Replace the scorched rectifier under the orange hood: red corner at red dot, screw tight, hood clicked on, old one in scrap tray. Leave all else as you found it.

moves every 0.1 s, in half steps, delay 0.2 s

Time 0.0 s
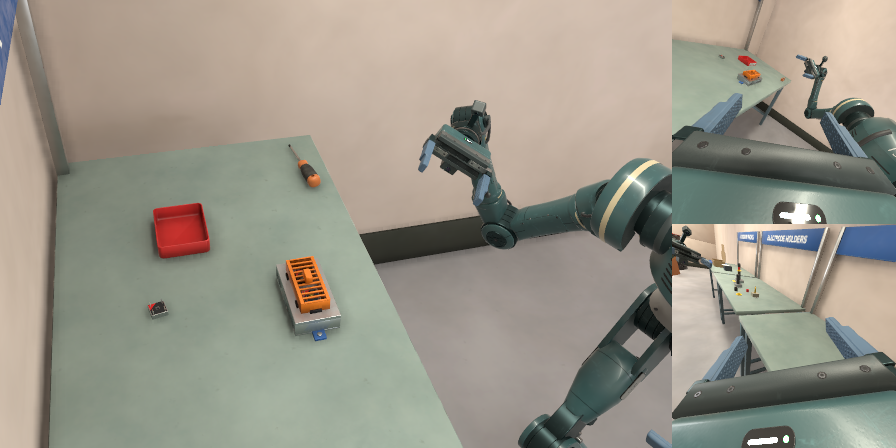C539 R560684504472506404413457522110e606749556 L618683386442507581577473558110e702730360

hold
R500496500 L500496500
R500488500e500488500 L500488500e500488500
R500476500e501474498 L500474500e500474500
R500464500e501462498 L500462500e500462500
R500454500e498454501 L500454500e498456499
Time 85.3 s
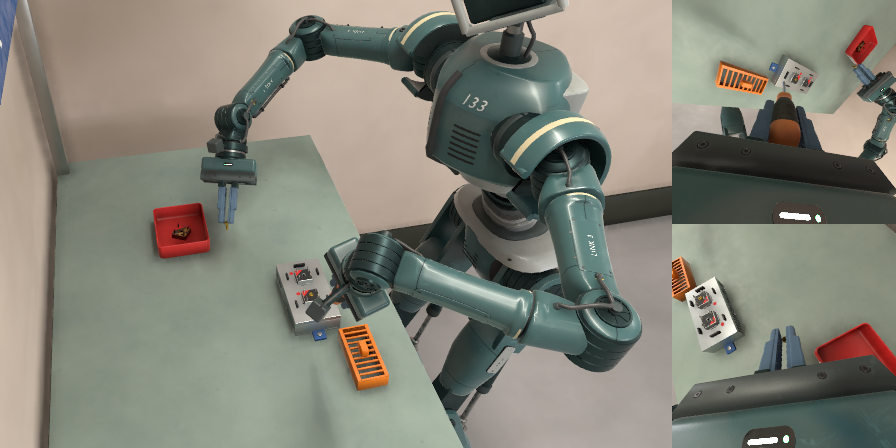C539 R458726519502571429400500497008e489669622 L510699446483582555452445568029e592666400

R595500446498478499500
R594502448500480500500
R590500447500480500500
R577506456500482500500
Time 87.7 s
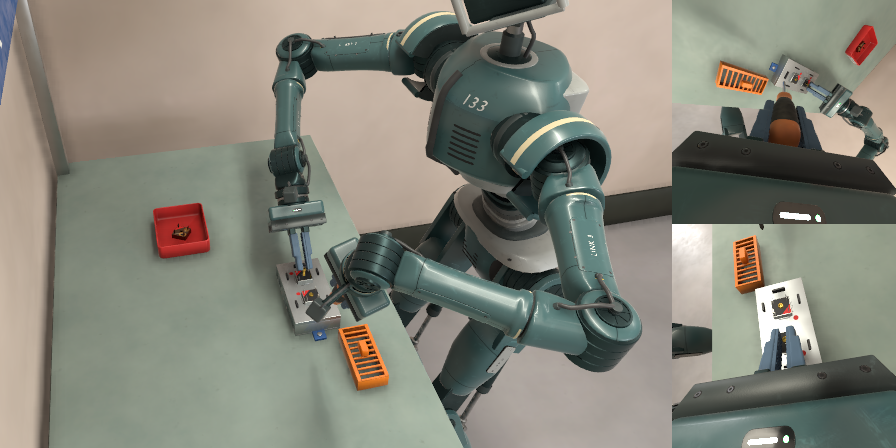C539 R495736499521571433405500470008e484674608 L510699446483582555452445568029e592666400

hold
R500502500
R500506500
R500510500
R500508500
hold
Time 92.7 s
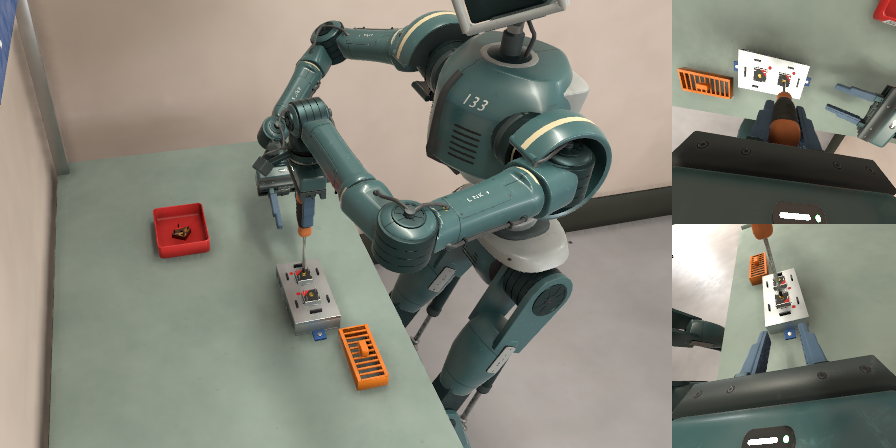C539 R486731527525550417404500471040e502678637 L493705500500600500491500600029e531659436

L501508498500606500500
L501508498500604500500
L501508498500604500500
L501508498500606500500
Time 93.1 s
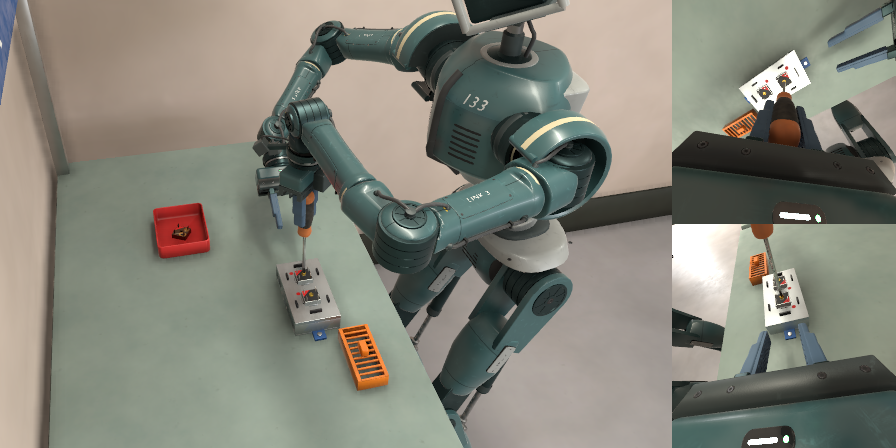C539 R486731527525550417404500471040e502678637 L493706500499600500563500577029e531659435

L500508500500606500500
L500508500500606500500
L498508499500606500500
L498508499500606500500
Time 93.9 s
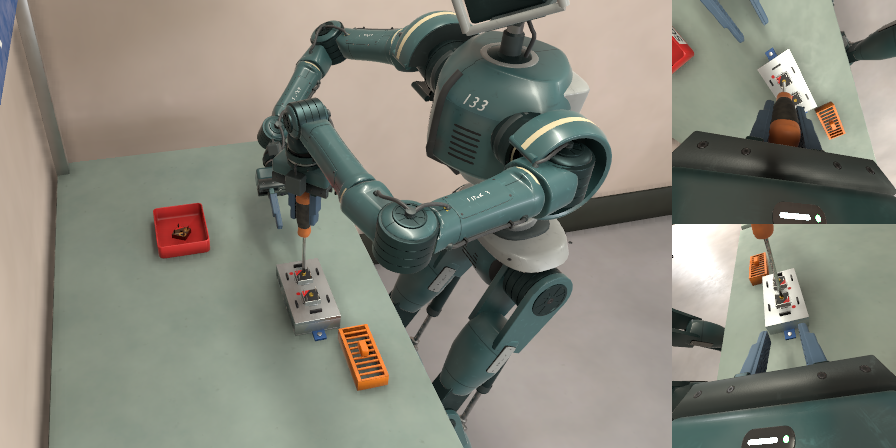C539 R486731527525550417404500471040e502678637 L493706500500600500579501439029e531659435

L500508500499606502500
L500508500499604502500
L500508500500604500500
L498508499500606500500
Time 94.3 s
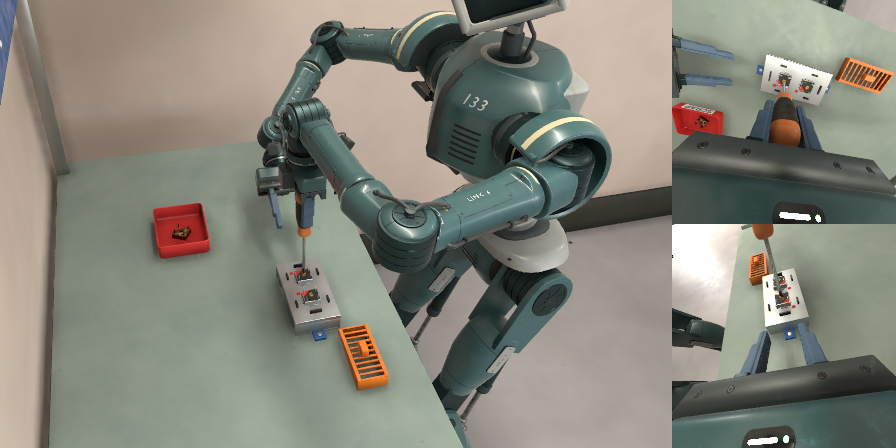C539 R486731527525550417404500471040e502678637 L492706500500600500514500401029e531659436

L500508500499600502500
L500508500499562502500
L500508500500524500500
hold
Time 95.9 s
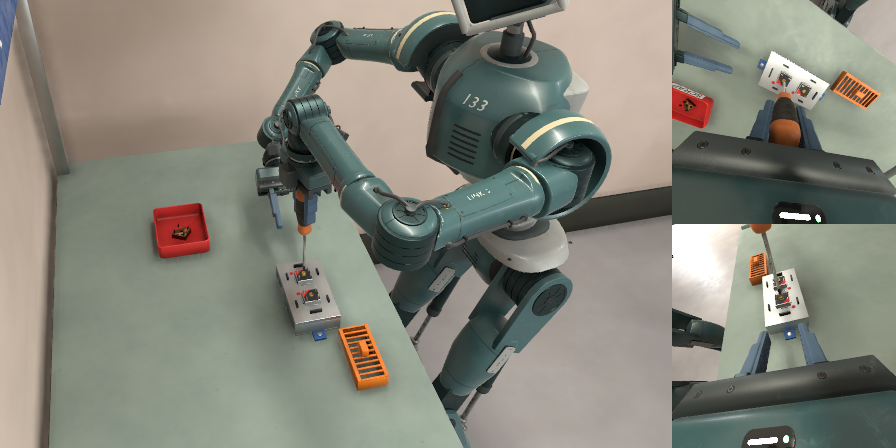C539 R486731527525550417404500471040e502678637 L492704500501600500568500427029e530658436

L500498500500388500500
L500500500501388498500
L502500501501388498500
L500500500501388498500
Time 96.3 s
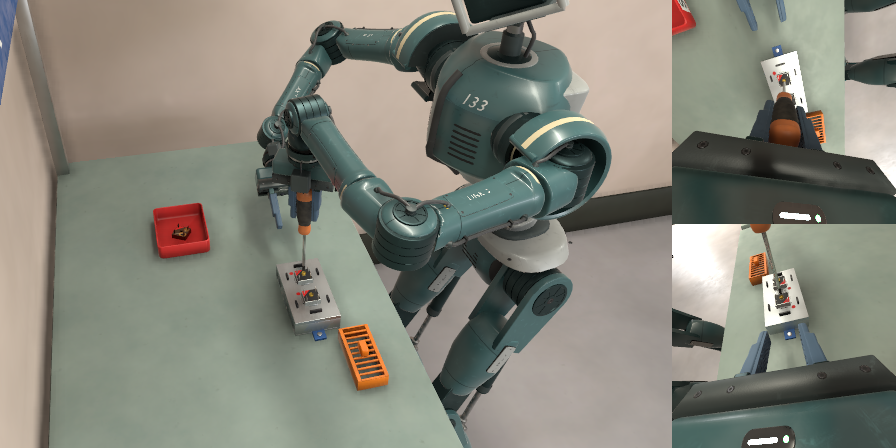C539 R486731527525550417404500471040e502678637 L492704500500600500600500501029e531658435

L500498500498388499500
L500500500498388499500e498492499
L502500501501388498500
L500500500501388498500
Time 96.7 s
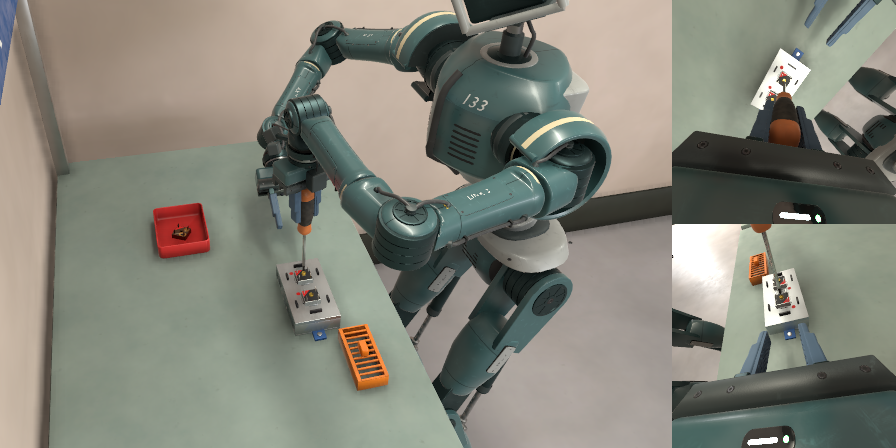C539 R486731527525550417404500471040e502678637 L493704500500600500567501574029e531657436

L500498500500388500500
L500498500498388499500
L500500500499388498500
L500500500501388498500
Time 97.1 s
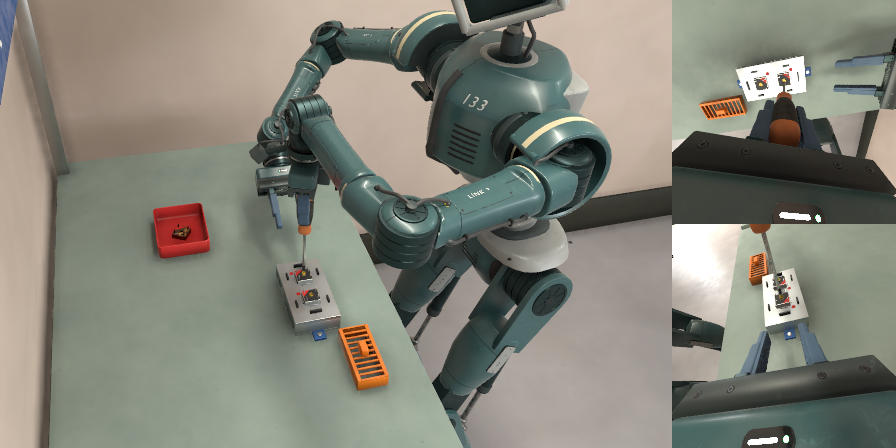C539 R486731527525550417404500471040e502677637 L493704500499600500490500600029e531656435

L499500502500394500500
L500504500500418500500
L500510500500450500500
L500512500500490500500
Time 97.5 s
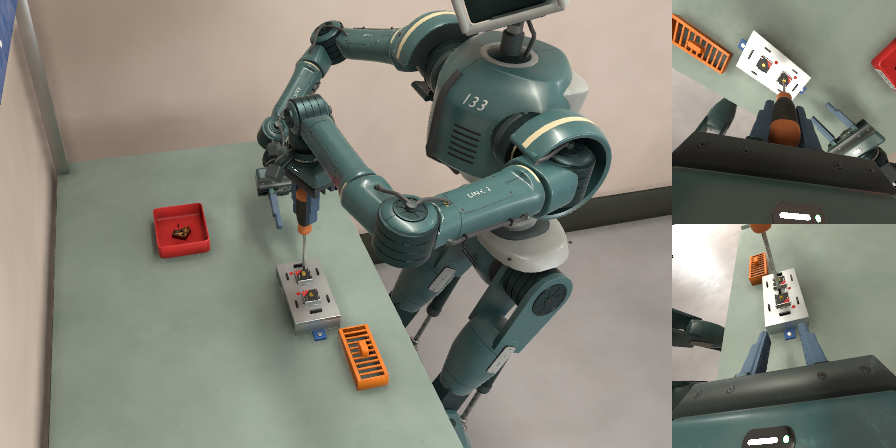C539 R486731527525550417404500471040e502677637 L493704500500600500426500567029e530656436

L500510500500526500500
L500508500500566500500
L500508500500598500500
L500508500500612500500
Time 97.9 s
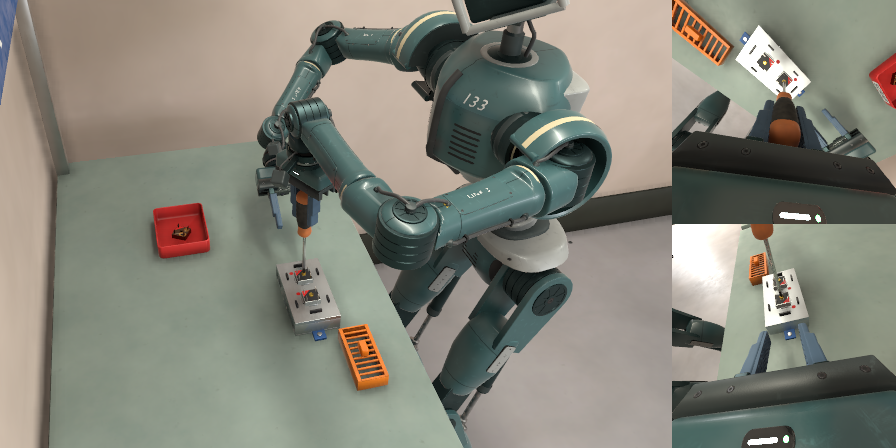C539 R486730527525550417404500471040e502677637 L493706500500600500437500578029e531657436

L501506498499614502500
L501506498499612502500
L501506498500612500500
L500506500500614500500
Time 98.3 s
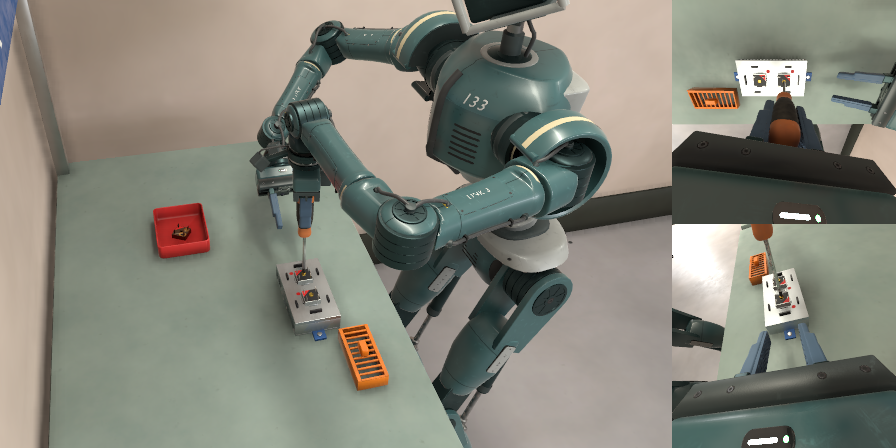C539 R486731527525550417404500471040e502677637 L493706500499600500513500599029e531657435

L500506500499614502500
L501506498499614502500
L501506498500614500500
L498506499500614500500
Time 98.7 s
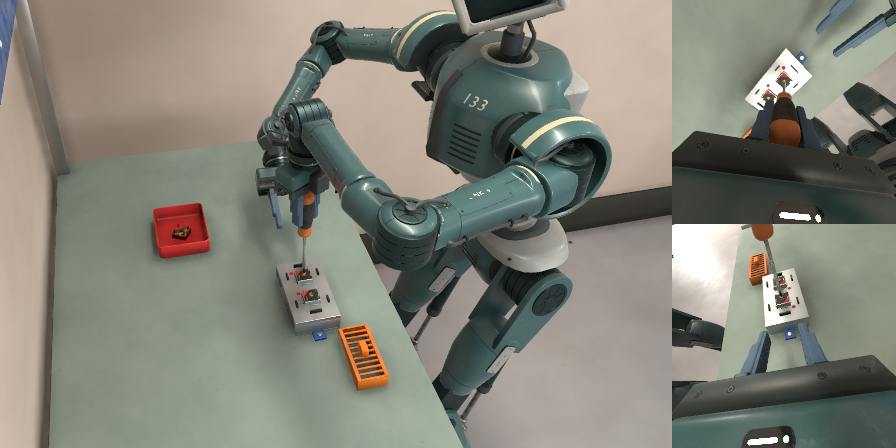C539 R486731527525550417404500471040e502677637 L493706500499600500582501557029e531658435

L500506500500614500500
L500506500500614500500
L500506500500614500500
L500506500500612500500
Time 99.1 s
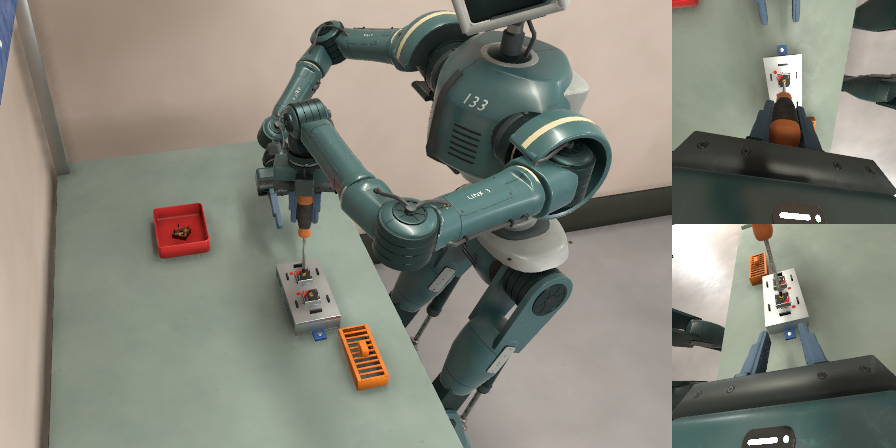C539 R486731527525550417404500471040e502677637 L492706500500600500597500478029e531658435

L500506500500612500500
L500506500502614501500
L500506500502614501500
L502506501499614502500
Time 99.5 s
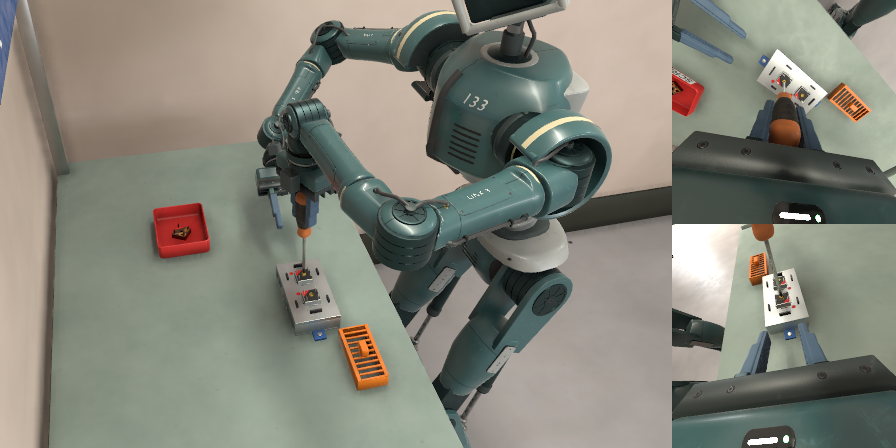C539 R486731527525550417404500471040e502677637 L492706500500600500550500413029e531658436

L502506501499614502500
L500506500500614500500
L500506500500606500500
L500506500500568500500
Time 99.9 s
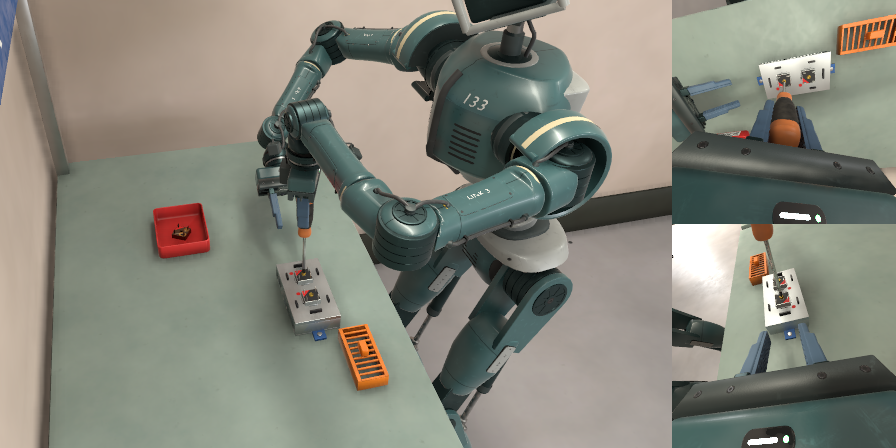C539 R486731527525550417404500471040e502677637 L492706500500600500470500405029e530658436

L500506500500526500500
hold
hold
L502496499
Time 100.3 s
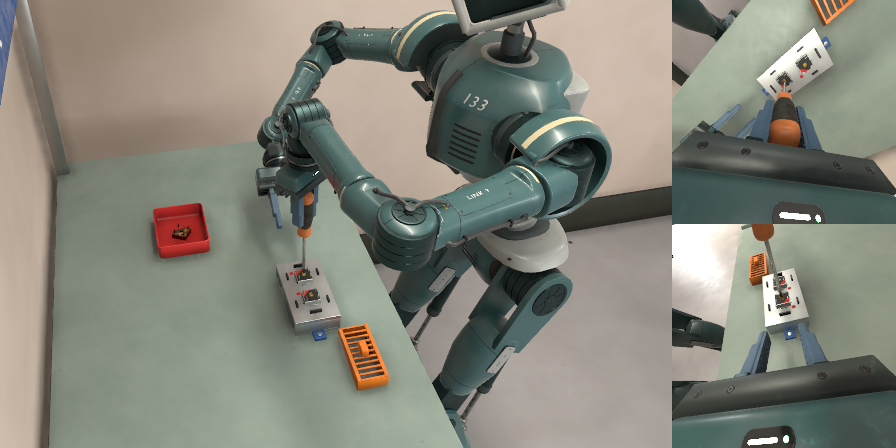C539 R486731527525550417404500471040e502677637 L492706500500600500443500418029e530658436

L501488498500494500500
L501488498500454500500
L500494500501412498500
L500498500501392498500
L500498500499390498500
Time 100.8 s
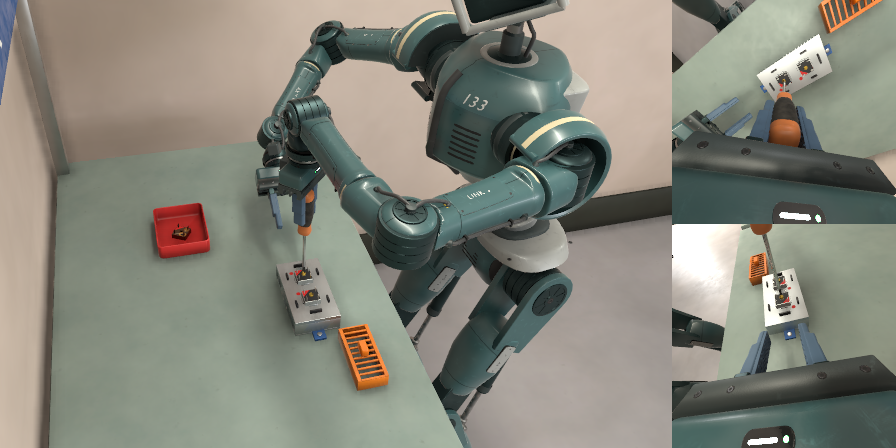C539 R486731527525550417404500471040e502677637 L493704500500600500472500404029e531657435

L500500500498388499500
L500500500500388500500
L500500500500388500500e503492497
L500500500501388498500
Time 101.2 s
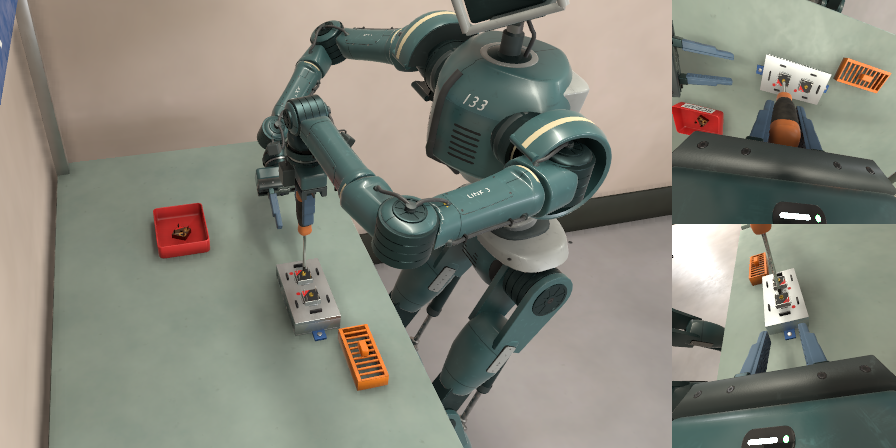C539 R486731527525550417404500471040e502677637 L492704500500600500552500415029e531657435

L500498500501388498500
L502500501501388498500
L502500501500388500500
L502500501498388499500
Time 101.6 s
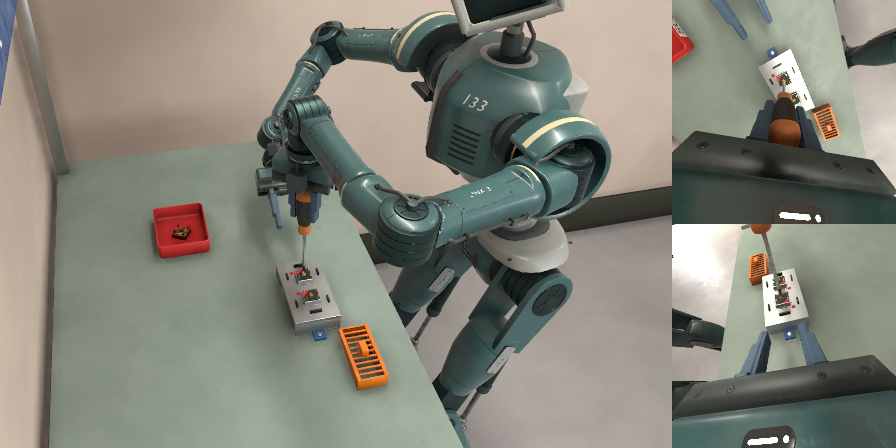C539 R486731527525550417404500471040e502678637 L493704500500600500600500491029e531656435

L500500500499388498500
L500500500501388498500
L500500500500388500500
L500498500500388500500
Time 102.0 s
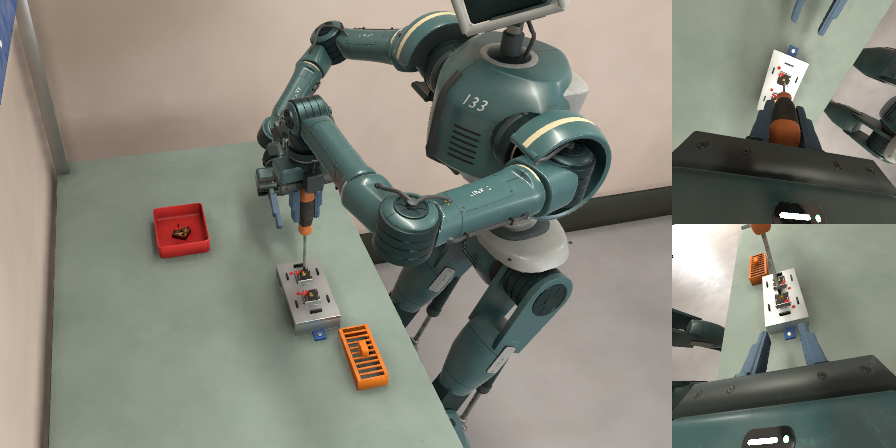C539 R486731527525550417404500471040e502678637 L493704500500600500580500559029e531655435

L499498502501388498500
L499500502501388498500
L500500500499388498500
L500500500498388499500
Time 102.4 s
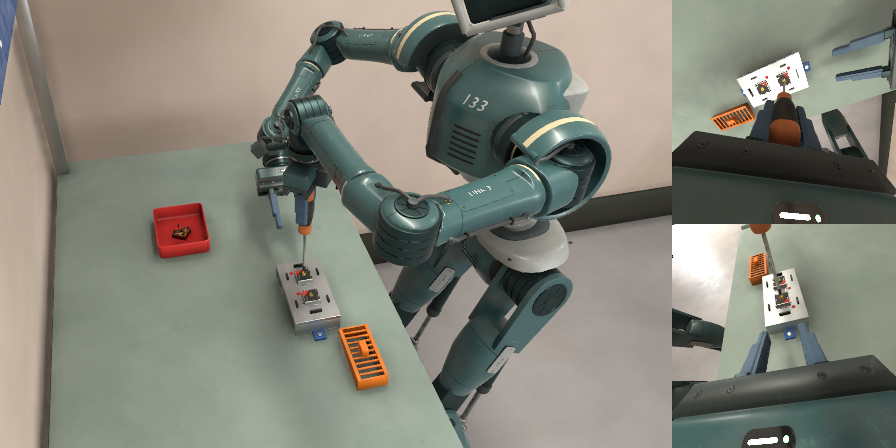C539 R486731527525550417404500471040e502678637 L493704500500600500510500599029e531655435

L500500500500388500500
L500500500500394500500
L500504500501418498500
L500508500501450498500
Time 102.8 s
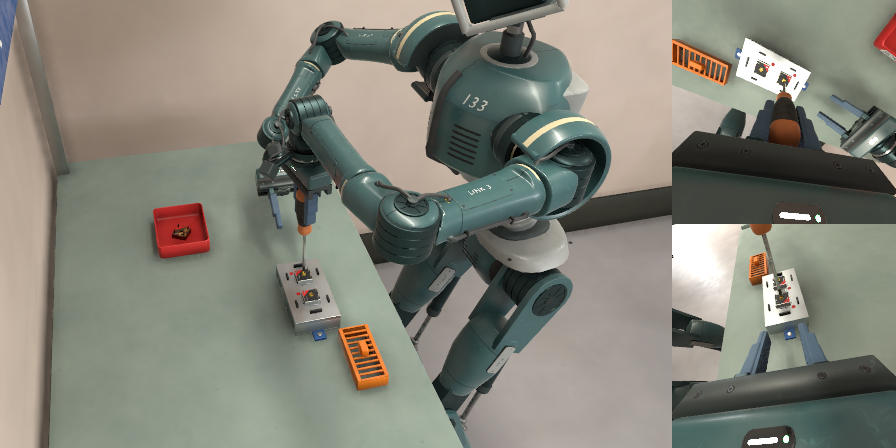C539 R486731527525550417404500471040e502678637 L493704500500600500429500570029e531654435

L500512500500490500500
L500512500500526500500
L502508501500564500500e500498500
L502506501500590500500
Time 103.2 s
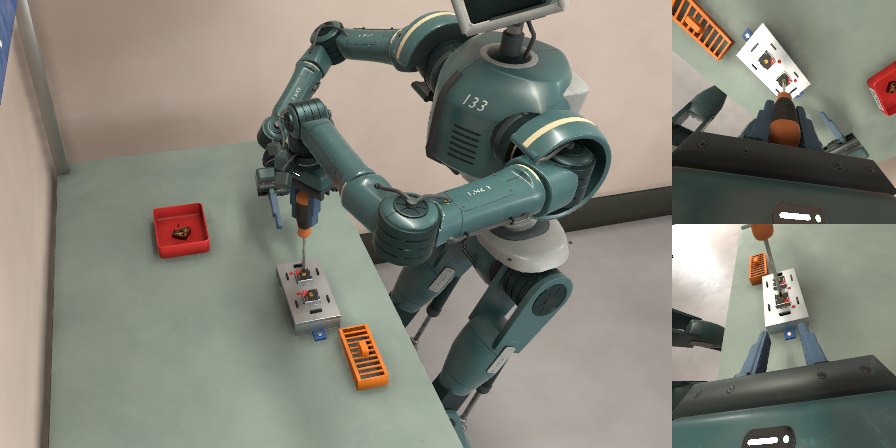C539 R486731527525550417404500471040e502678637 L493706500500600500426500567029e531655435

L500506500500602500500
L500506500500604500500
L501506498500604500500
L502506499500606500500
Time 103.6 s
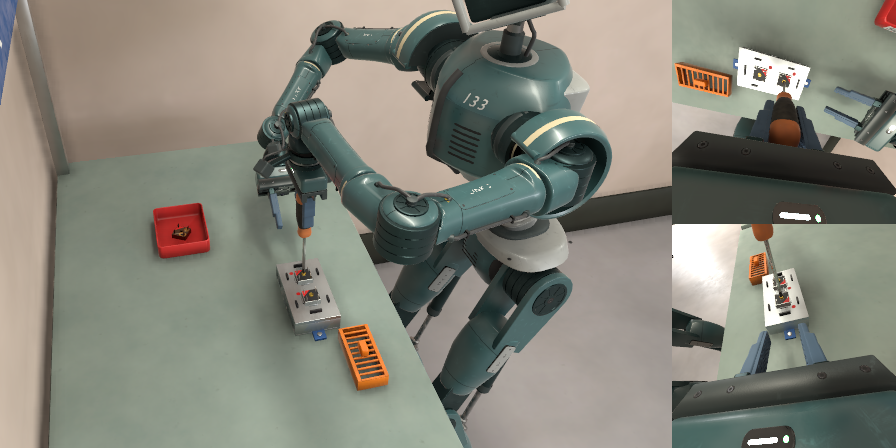C539 R486731527525550417404500471040e502677637 L493706500500600500495500600029e531655436

L501506498500606500500
L501506498500604500500
L501506498500604500500
L501506498500604500500
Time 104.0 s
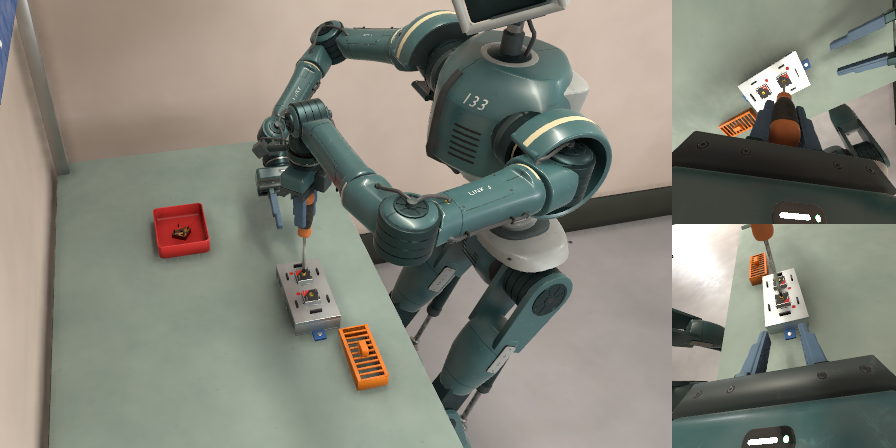C539 R486731527525550417404500471040e502677637 L493706500500600500566500575029e531655435

L500506500500604500500
L500506500500604500500
L500506500500606500500
L501506498500606500500
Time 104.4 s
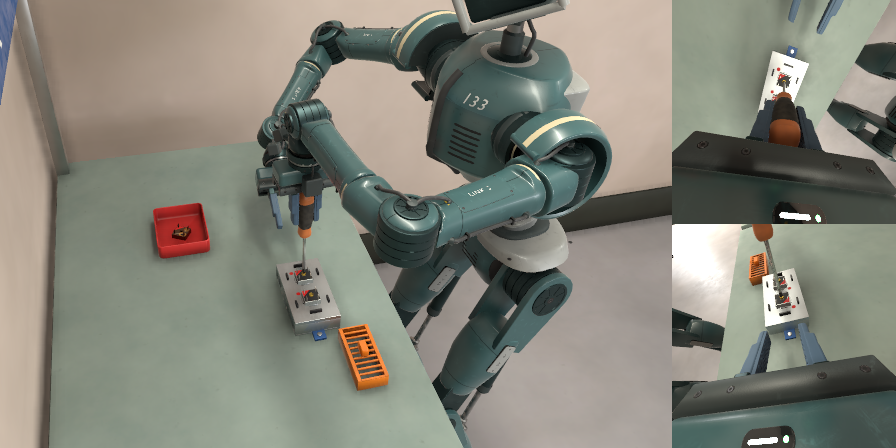C539 R486731527525550417404500471040e502677637 L493706500500600500598500519029e531656435

L501506498500604500500
L500506500500604500500
L500506500499604502500
L500506500499606502500
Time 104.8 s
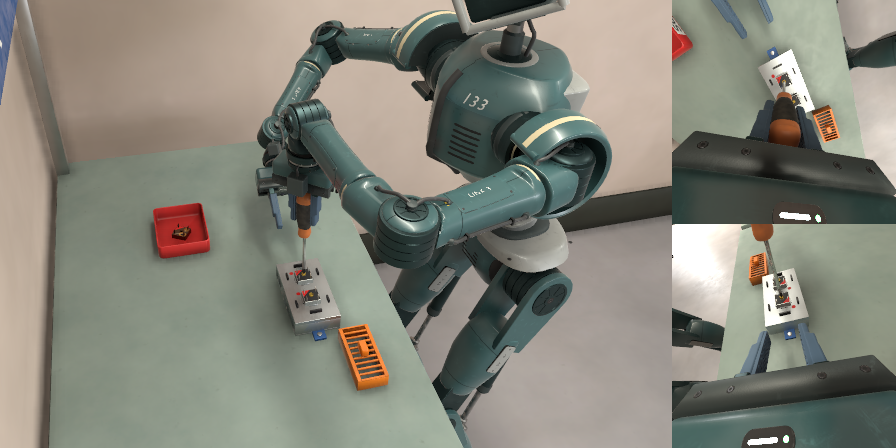C539 R486731527525550417404500471040e502677637 L492706500500600500584500446029e531656435

L500506500500606500500
L500506500500604500500
L500506500500604500500
L500506500500604500500
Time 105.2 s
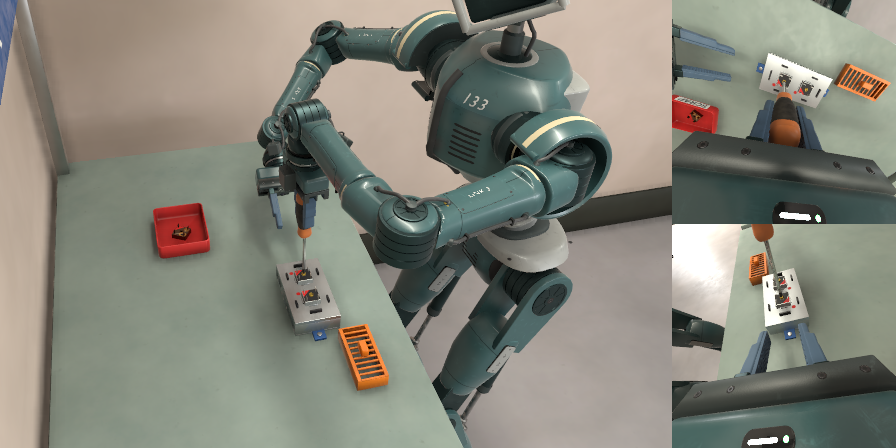C539 R486731527525550417404500471040e502677637 L492706500500600500523500403029e531657435

L500506500500606500500
L500506500500598500500
L500506500500562500500
L500506500500524500500
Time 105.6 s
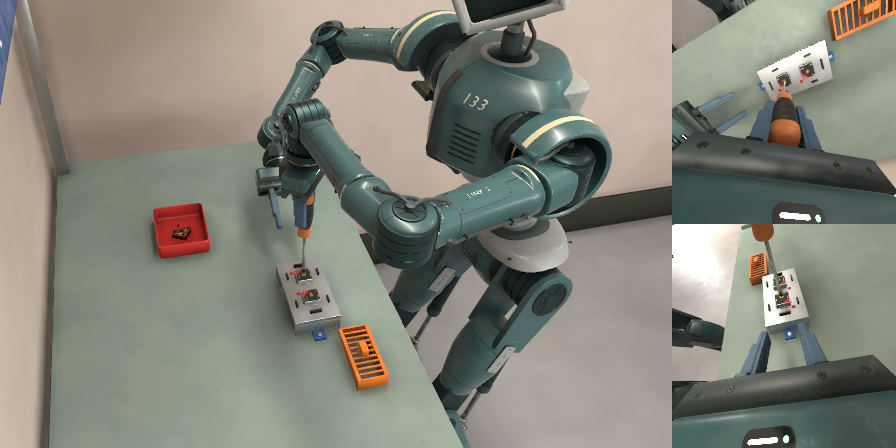C539 R486731527525550417404500471040e502677637 L492706500500600500446500416029e530657436

hold
hold
L501496498
L501486498500494500500
L501486498500456500500
